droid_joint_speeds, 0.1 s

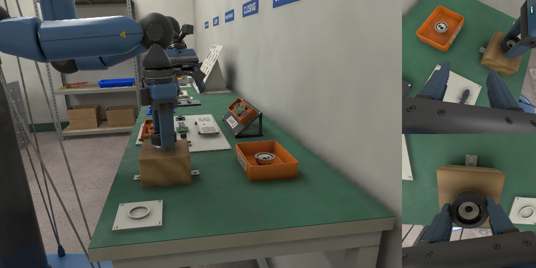R joints -41 32 60 0 -92 166, 491 141 98, 0 0 -100, 82 -57 0, 56. L joints 38 -9 118 42 -91 117, 442 313 178, 59 -38 -71, -53 -85 0, 62. Torso joints 768. Camera 916 -328 305, -54 78 -31, 83 56 -4

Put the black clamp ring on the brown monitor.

[0.00, -0.01, 0.01, 0.00, 0.00, -0.18, 0.24, 0.00, 0.00, 0.00, 0.00, 0.00, 0.00, 0.34, 0.000]
